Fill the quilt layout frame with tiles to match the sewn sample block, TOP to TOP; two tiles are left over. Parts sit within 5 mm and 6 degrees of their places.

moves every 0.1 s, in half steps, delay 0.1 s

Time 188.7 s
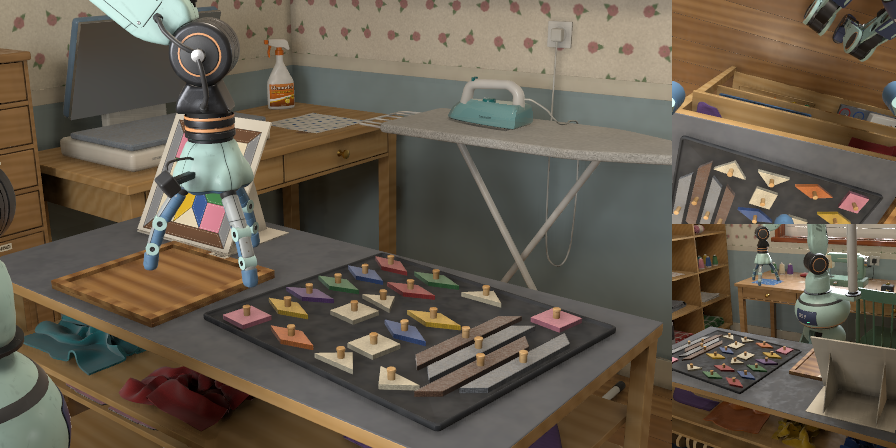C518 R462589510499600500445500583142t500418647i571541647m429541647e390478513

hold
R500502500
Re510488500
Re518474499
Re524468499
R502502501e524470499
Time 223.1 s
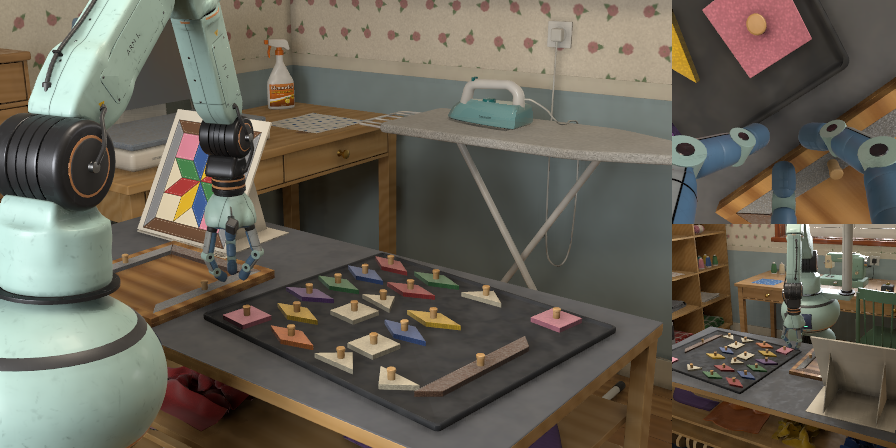C518 R454639631499600500409499542025t500480646i518510646m482510647e438499594

R593496431497562500500
R591496435497560500500
R593496434499562498500
R592498432499562498500
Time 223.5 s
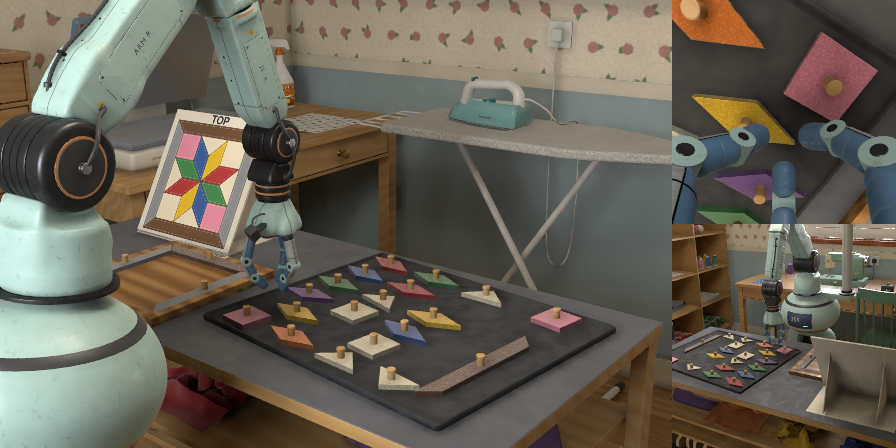C518 R474638616499600500439499579025t500480646i518510646m482510647e449498585

R593500431499562498500
R593502434499564498500
R593502434499562498500
R592504432497562500500
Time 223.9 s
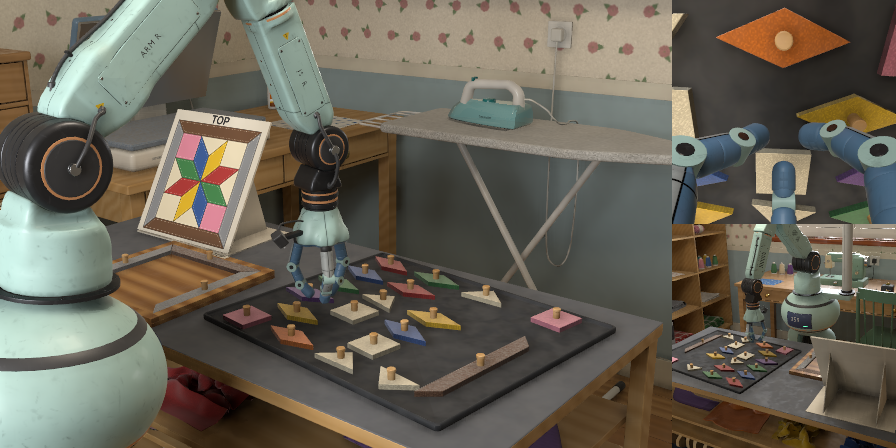C518 R497638599499600501489499599025t500480646i518510646m482510647e462500574

R590504433498562501500
R591506435500562500500
R593506434499562498500
R592508432499562498500
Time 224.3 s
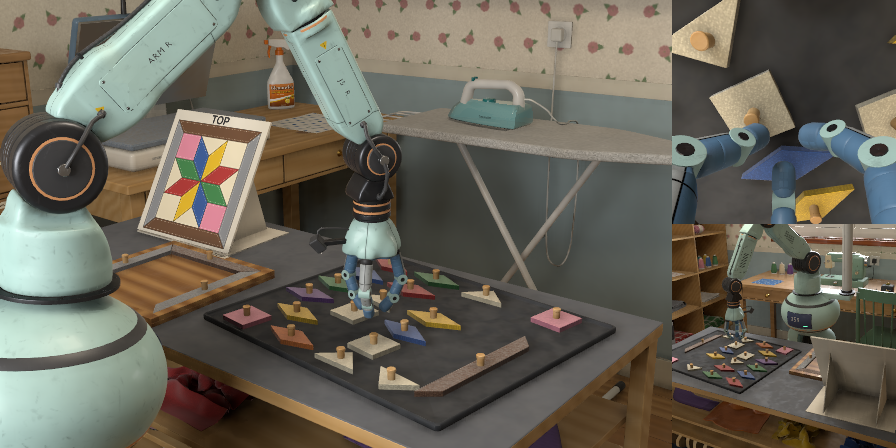C518 R515639586499600501530500595025t500480646i518510646m482510647e470504567

R592508432499562498500
R593508434499562498500
R591510435499560498500
R580510443499552498500
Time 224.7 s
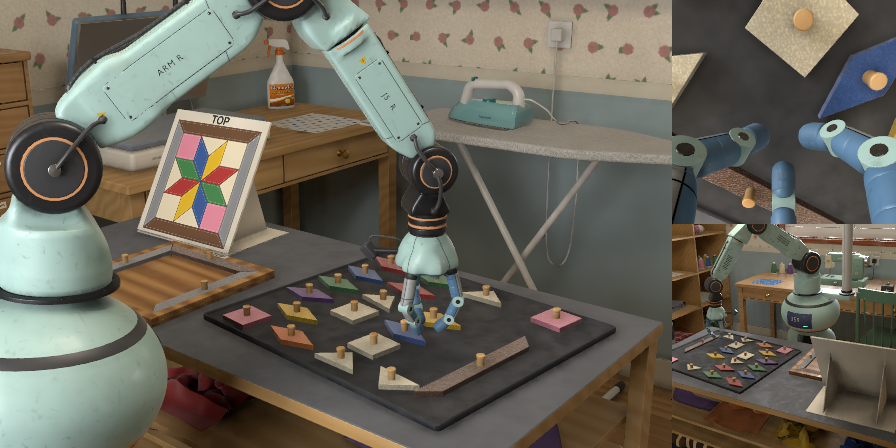C518 R538641569499600500574501567025t500480646i518510646m482510647e483514557

R568508451499546498500
R549504465500534497500
R531504478502522499500
R516502488
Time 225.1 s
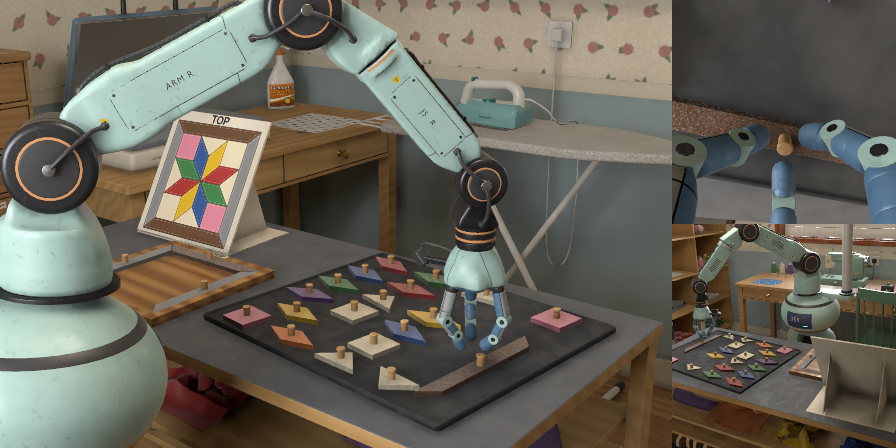C518 R550642560500600500590500543025t500480646i518510646m482510647e487519552

R505500497499502498500
hold
hold
R500512500
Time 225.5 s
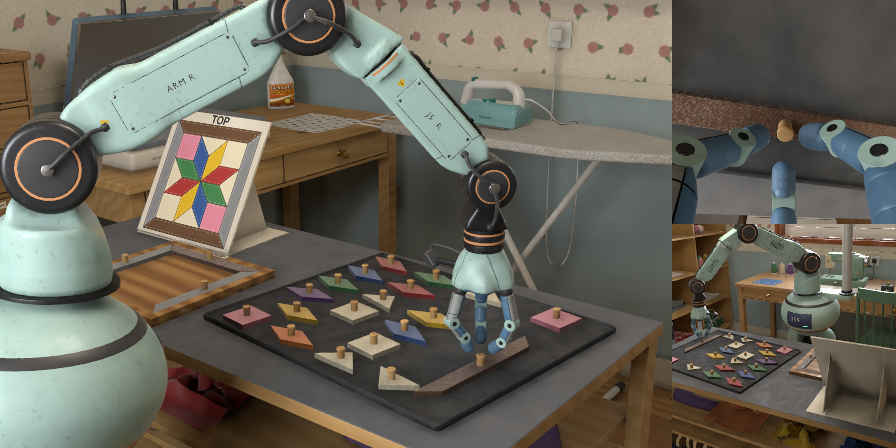C518 R552643559500600500592500538025t500480646i518510646m482510647e488521551

R500524500
R500526500
R498522501t500505500i496498500m504498500
R498516501
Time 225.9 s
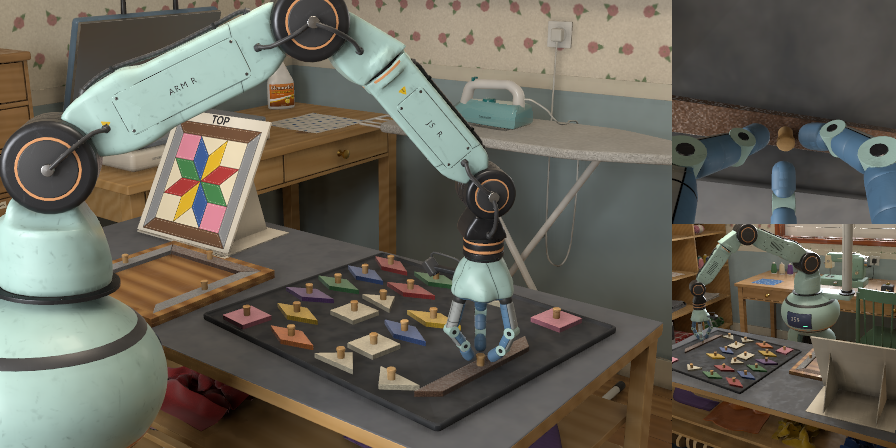C518 R552647559500600500592500538025t500480646i518510646m482510647e490524552

R500510500t500505500i496498500m504498500
Rt500505500i496498500m505497500
Ri496498500
Rt500502499i498498499m503498499
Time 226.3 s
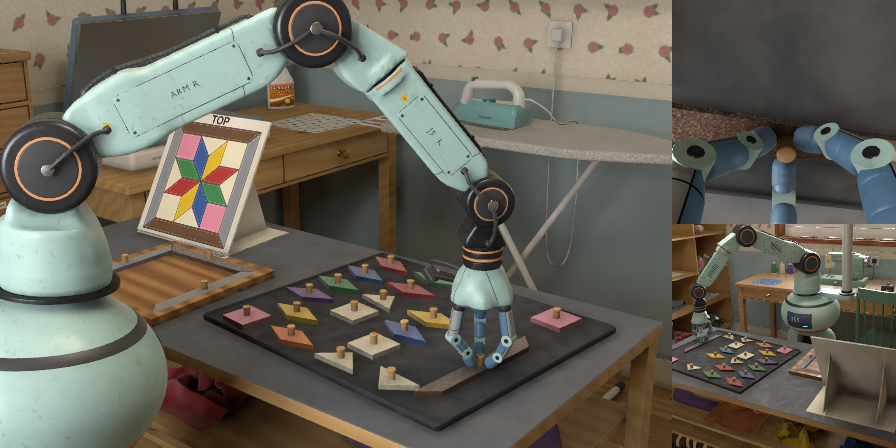C518 R552649559500600500592500538013t500486646i513508647m487507647e490525552

Rt500505498i493496497m507496497
Rt500506497i492495495m508495495
Ri492496496
R500498500
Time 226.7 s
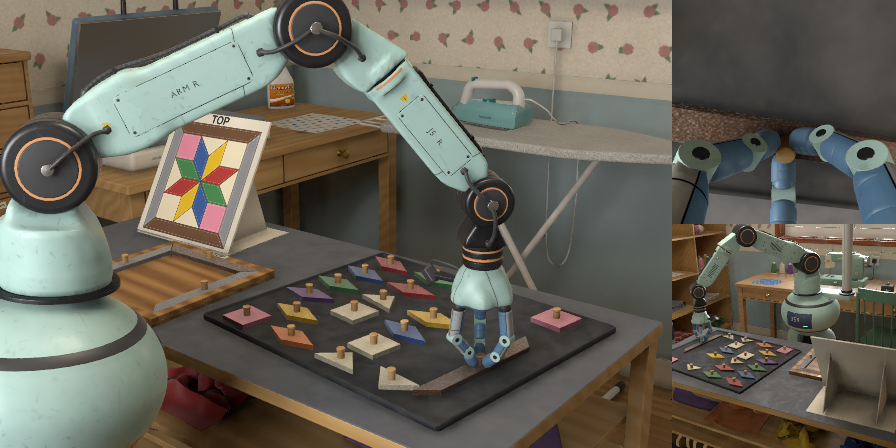C518 R552649559500600500592500538008t500488646i511506646m490506646e490525552

R500492500m507497497
R498484501
R487468506500496500500
R470454516500490500500
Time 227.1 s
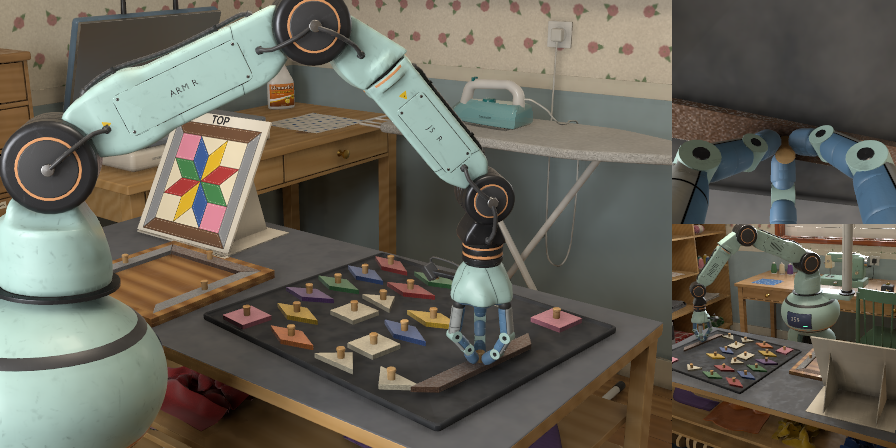C518 R552647559500600500592500538008t500489646i511506646m490505646e489523552

R437460532498482501500
R408474546498472501500
R393484554500468500500
R392490555500468500500
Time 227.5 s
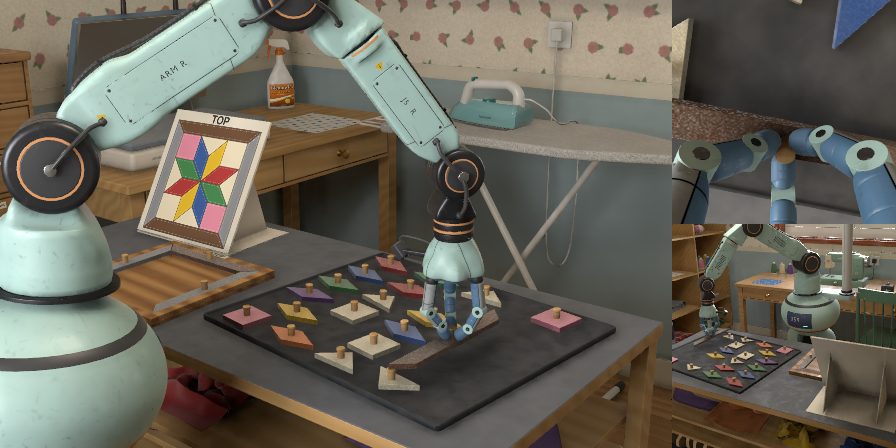C518 R539639566500600500586500551008t500489646i511506646m490505646e481511556

R390494556500466503500
R390496556500466503500
R392496555501468502500
R392496555501468502500
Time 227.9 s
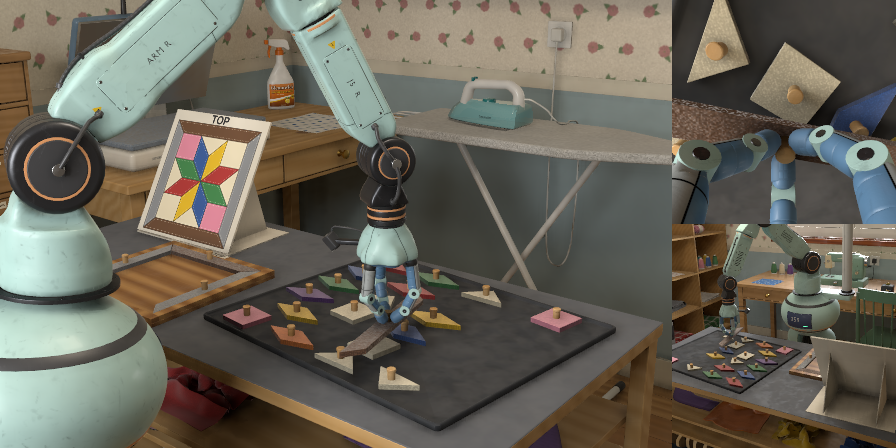C518 R515638578501600499571500571008t500489646i511506646m490505646e470501563

R393496557500468503500
R391498558500466503500
R392498555501466502500
R392498555501466502500
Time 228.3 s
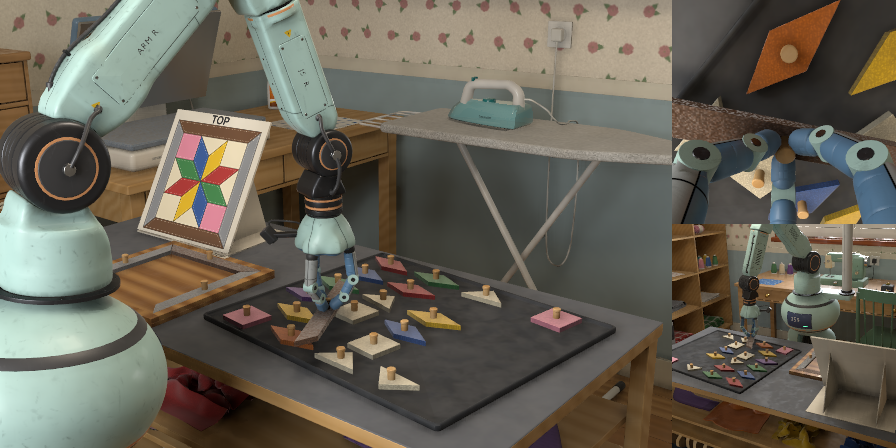C518 R488637592500600499548500588008t500489646i511506646m490505646e456494573

R392500555501466502500
R393500557501468502500
R393500557501468502500
R391502558501466502500
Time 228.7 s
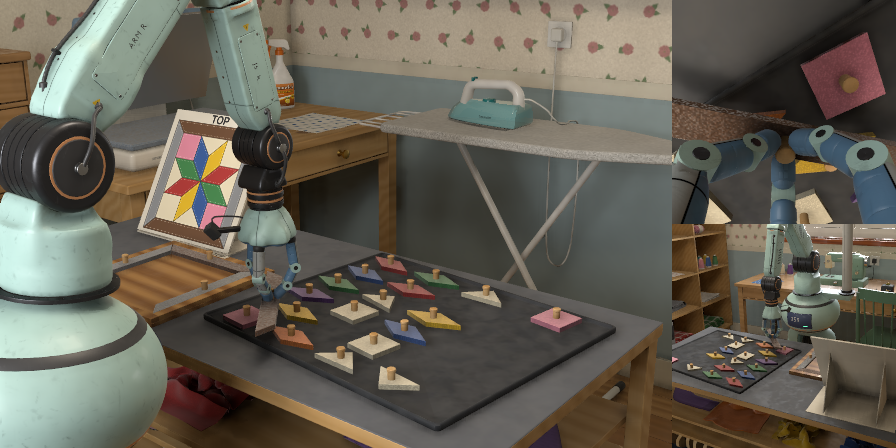C518 R464637604501600500524500597008t500489646i511506646m490505646e443492582

R391504558500466503500i494496497m507497496
R393504557500468503500
R391504558501468502500
R391504558501466502500
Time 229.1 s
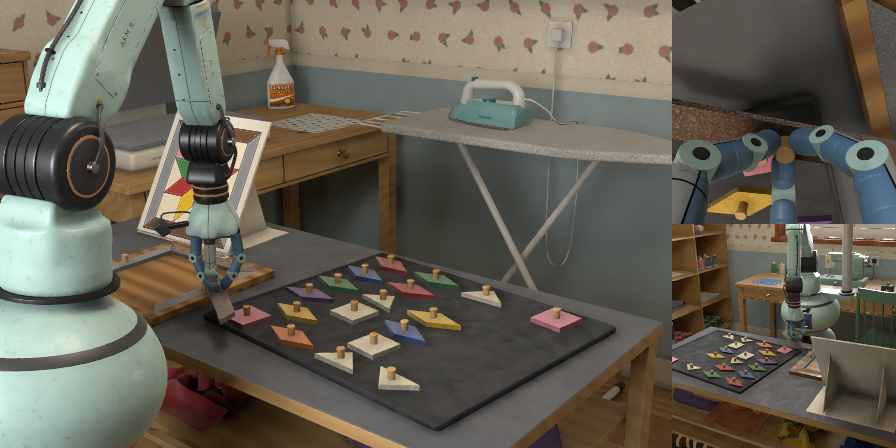C518 R441638617501600499499501600008t500489646i511506646m490505646e430493590

R393506557501466502500
R393508557501468502500
R391508558500468503500
R393508557500468503500
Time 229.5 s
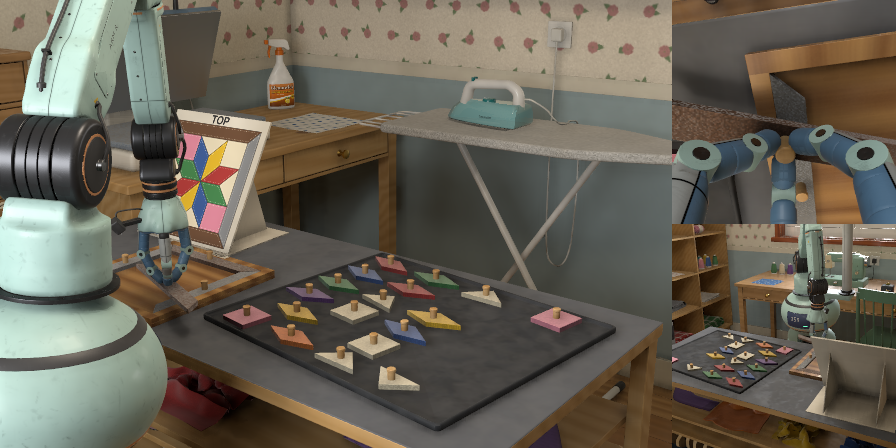C518 R417639629501600499474501597008t500489646i511506646m490505646e415496597

R405506553501470502500
R419506545501476502500
R443504531501482502500
R463502521501488502500
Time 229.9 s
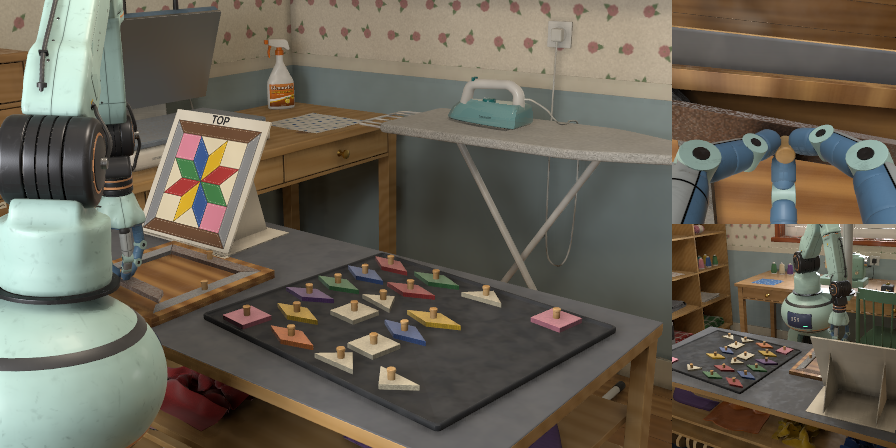C518 R399640638501600499456501590008t500489646i511506646m490505646e406499601

R481502511
hold
R500500500501500502500
hold
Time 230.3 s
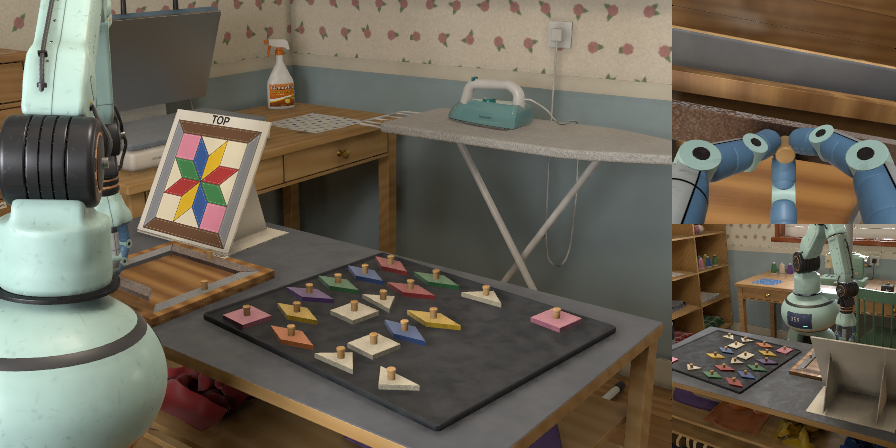C518 R393641641500600500451501587008t500489646i511506646m490505646e403500602

hold
R500502503498496501500
R501504504497494500500
R502512503499496498500
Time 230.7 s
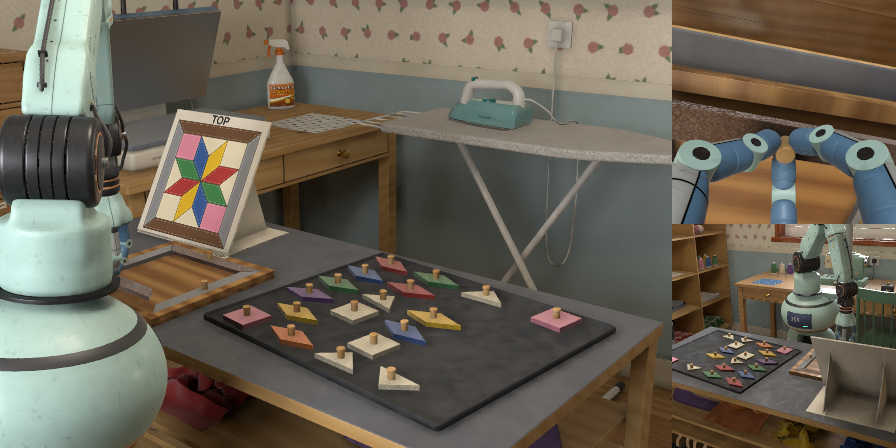C518 R393641641500600499450501586008t500489646i511506646m490505646e403501603

R500518500
R500520500
R500518500
R500512500
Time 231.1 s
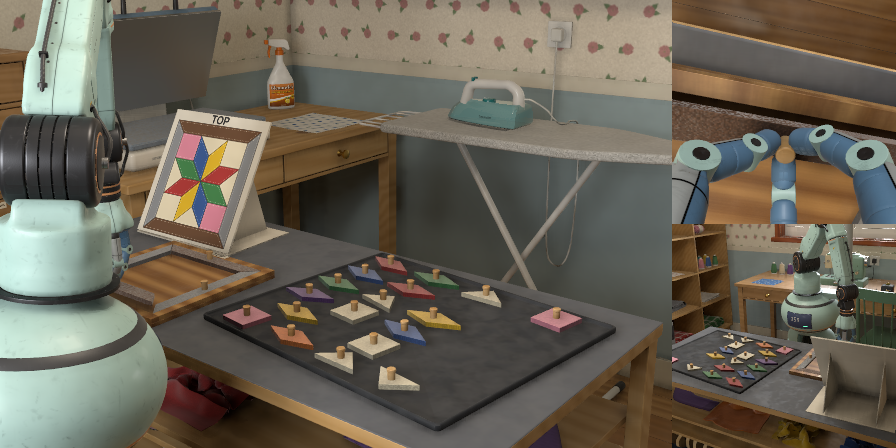C518 R394644641500600499449501586008t500489646i511506646m490505646e403503605

hold
hold
hold
R499506498
R499514498502500499500
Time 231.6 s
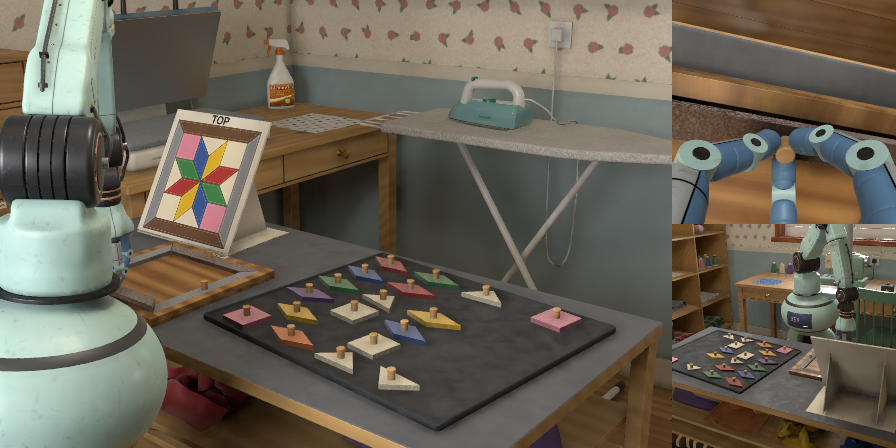C518 R394646641500600499449501586008t500489646i511506646m490505646e403504606

R499514498
R499510498
R499506498
hold
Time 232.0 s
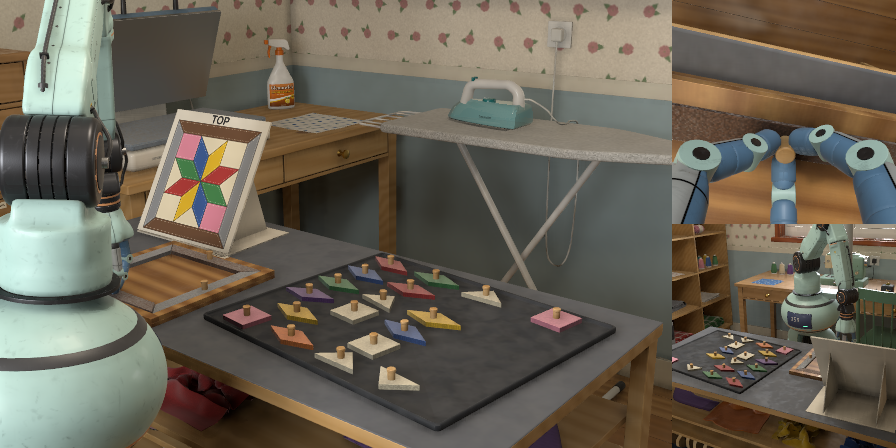C518 R393649641501600500449501586008t500489646i511506646m490505646e402506607

hold
R500502500
Rt500504498i495497498m505498498
Rt500501499i498499499m502499499
R501500502t500499500i501501500m499501500
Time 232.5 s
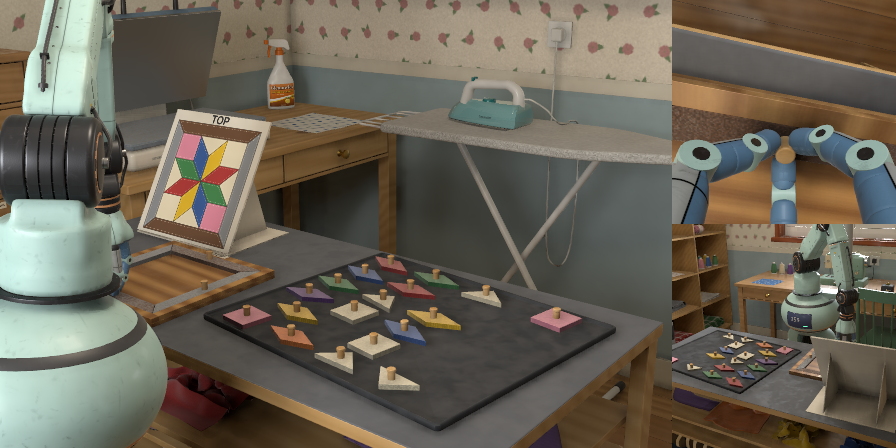C518 R393649641501600500449501586008t500489646i511506646m490506646e402506607

R501498502t500497500i503502500m497502500
R500494500t500495500i504503500m496503500
R500486500t500493500i506503500m494504500
R503478498i504502501
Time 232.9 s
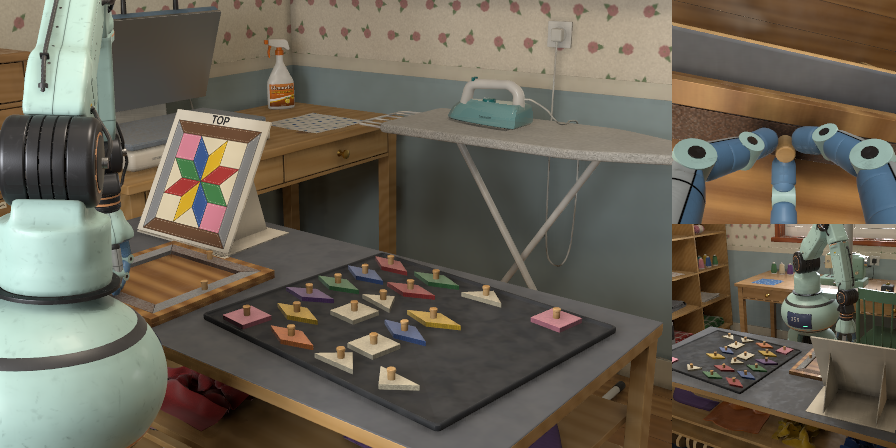C518 R393648641501600500449501586016t500484646i514508646m487508646e402505606

R515466490t500497501
R533460477
R564468455500502500500
R588484437500504500500
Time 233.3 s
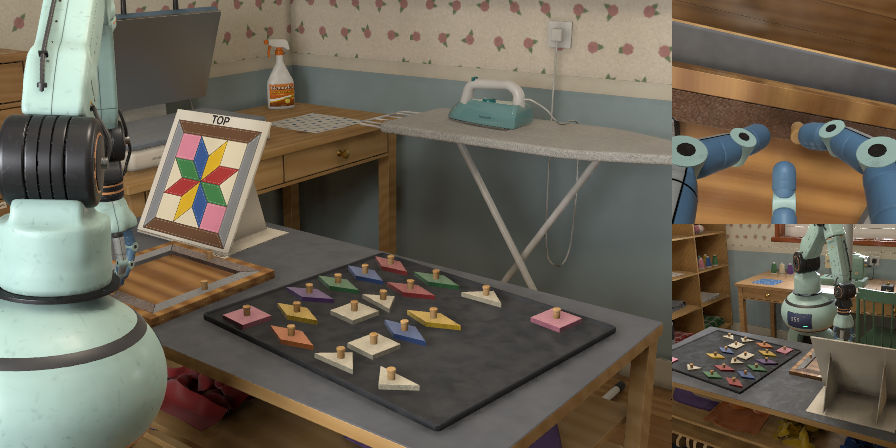C518 R397642639501600500449500586025t500480647i518510647m483510646e405500602

R602490430
R602492430499502498500
R599494429499504498500
R601494428
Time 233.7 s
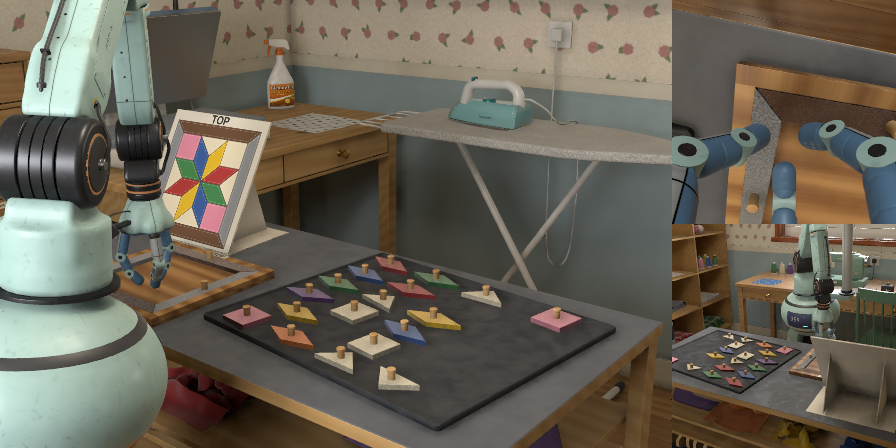C518 R421639622500600500451500587025t500480647i518510647m482510646e422493593

R602496430499504498500
R602498430t500499500
R602500430499504498500
R605500430
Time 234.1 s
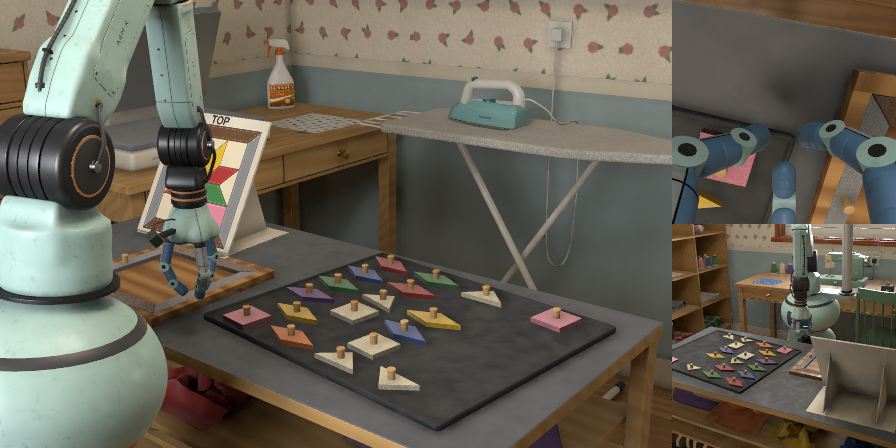C518 R440638608500600500453500588025t500480647i518510647m482510646e433491587

R605502430499504498500
R605504430
R605506430499502498500
R605508427499504498500
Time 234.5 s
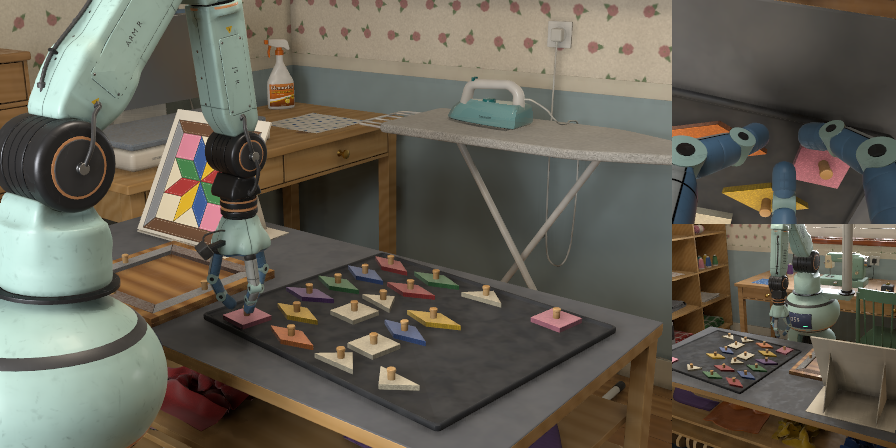C518 R465639591499600501455499589025t500479647i518510647m482510646e451492574

R605512427
R599512429498504497500
R590512436
R576510448499502498500
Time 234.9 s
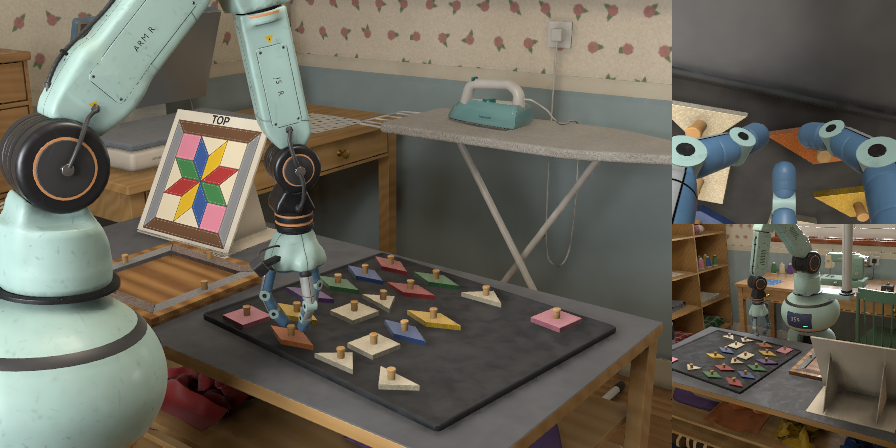C518 R485640577500600501458499591025t500479647i518510647m482510646e460494567

R557508462
R537506476
R518504487
hold
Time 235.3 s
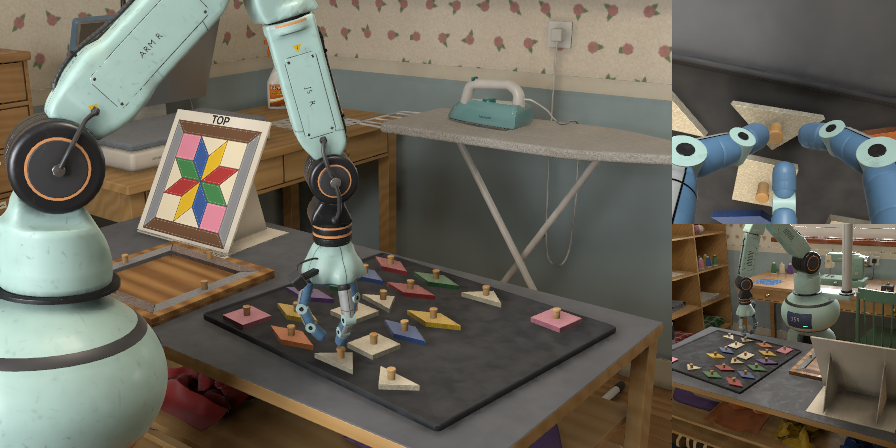C518 R498642568500600501458499591025t500479647i518510647m482510646e468498560

hold
hold
R505514504
R510530507498502501500
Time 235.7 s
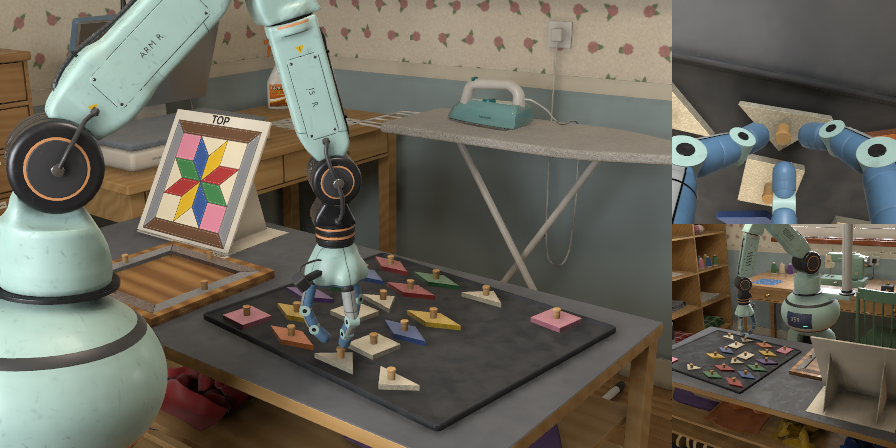C518 R499643568500600500458500591025t500479647i518510647m482510646e469499561

R506532505
R502524503t500505500i495497500m503498501
R500514500
R499508498t500505500i495497500m504498500
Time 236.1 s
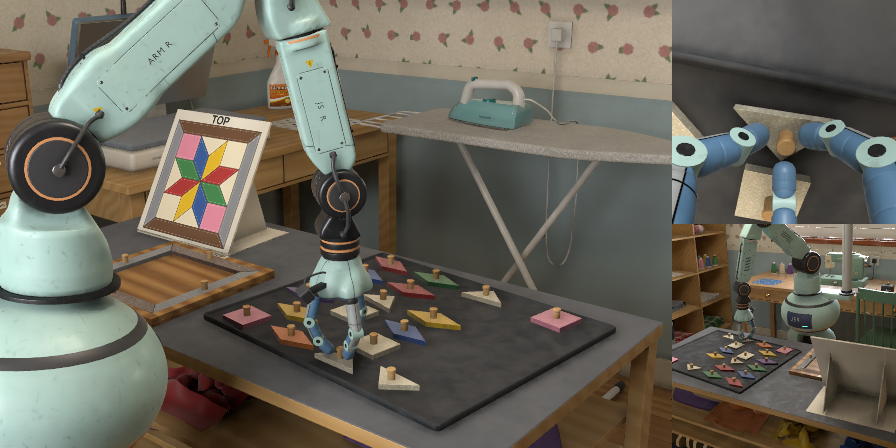C518 R500648569500600500459500591024t500480647i517510647m483510646e472503563

R500504500t500505500i496498500m505497500
Rt500502499i497498498m503498498
Rt500505497i493496496m507496496
Rt500506497i492495496m507496496
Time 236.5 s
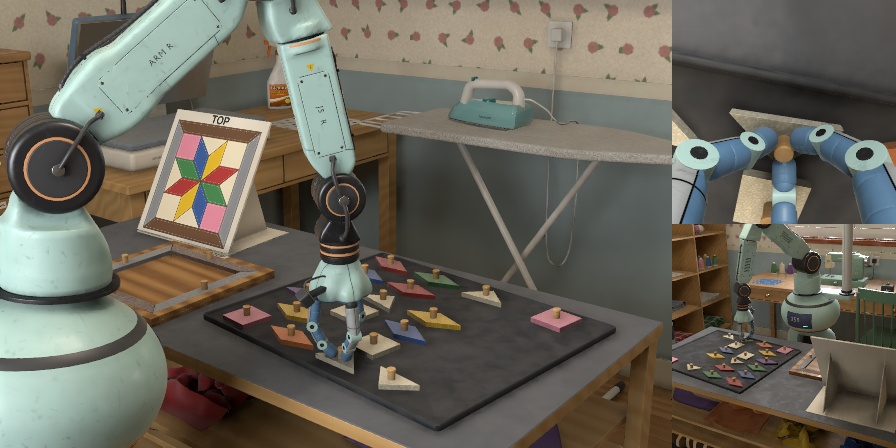C518 R500649569500600500459500591012t500486647i512507647m488507647e473504563

Ri493496497
hold
Rm506496497
R500494500m507496497
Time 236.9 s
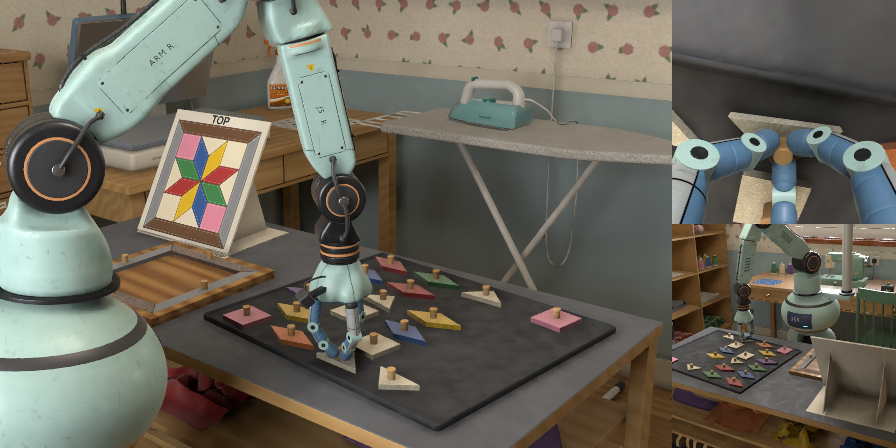C518 R500649569500600500459500591008t500488646i510505646m489506645e473504563

R498484501i493496497
R487466509t500505498
R471454521500498500500i493496496
R443458543
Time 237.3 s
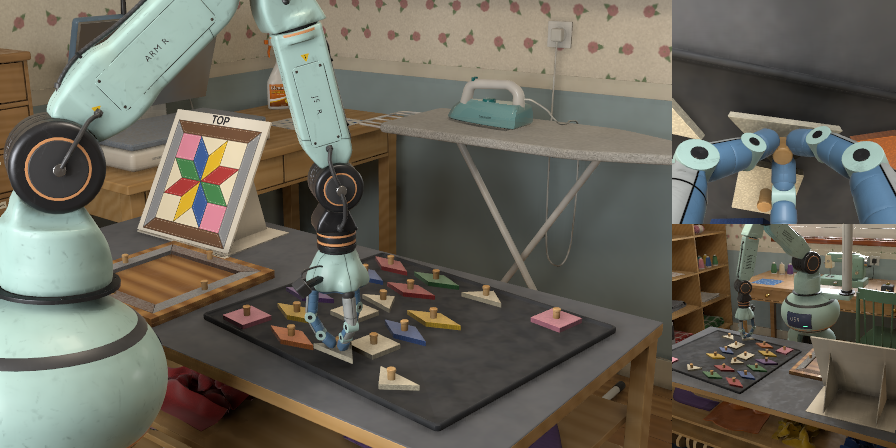C518 R498644570500600500459500591008t500488646i510505646m489506646e470501562

R415472563
R403484574500498500500
R400490576
R401494575501498502500
